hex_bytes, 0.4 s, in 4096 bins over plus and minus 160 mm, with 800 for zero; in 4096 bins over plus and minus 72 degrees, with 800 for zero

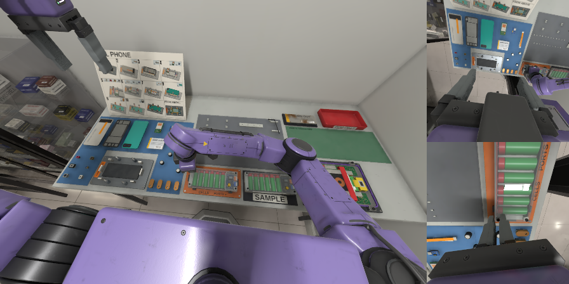R -86 534 213, 0 100 0, 10 0 -100, 12. L -300 183 327, 0 100 0, 99 0 -12, 94. Base. Head 7 58. Camera 1382, 0 85 53, 100 0 0

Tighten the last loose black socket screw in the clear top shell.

8048037FE8037FE282DE4800800800800800800000800800800800800
